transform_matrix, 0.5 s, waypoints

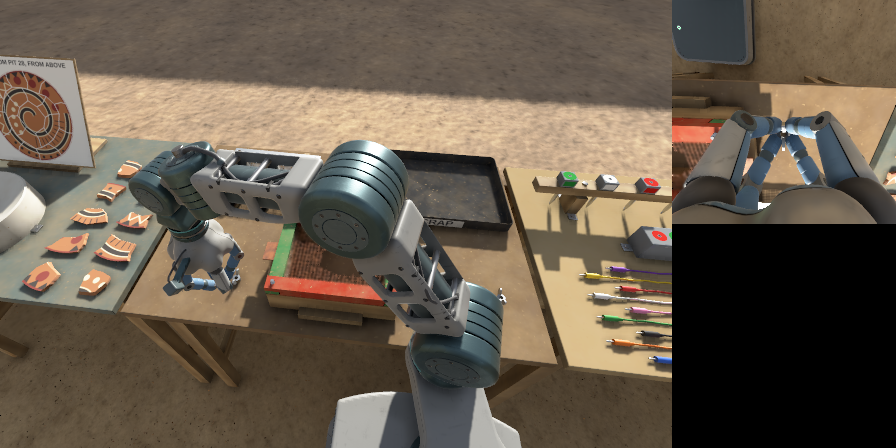R 317 464 109, 0 -1 -100, 66 75 -1, 13, tips 0 -16 157, 15 0 157, 0 16 157, -17 0 157. Base. Head 9 50. Camera 16 176 690, 64 10 -77, 16 -99 0
matrix: -0.754 0.657 -0.004 0.317 0.657 0.754 -0.010 0.464 -0.003 -0.010 -1.000 0.109; gripper: 0.013; thumb: 0.000 -0.016 0.157; index: 0.015 0.000 0.157; middle: 0.000 0.016 0.157; ring: -0.017 0.000 0.157
base: 0.000 0.000 0.000
head: 0.156 0.872

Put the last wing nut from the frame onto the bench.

matrix: -0.731 0.682 0.003 0.315 0.682 0.731 0.000 0.470 -0.002 0.002 -1.000 0.027; gripper: 0.000; thumb: 0.000 -0.008 0.153; index: 0.003 -0.001 0.151; middle: 0.000 0.006 0.152; ring: -0.007 0.000 0.152
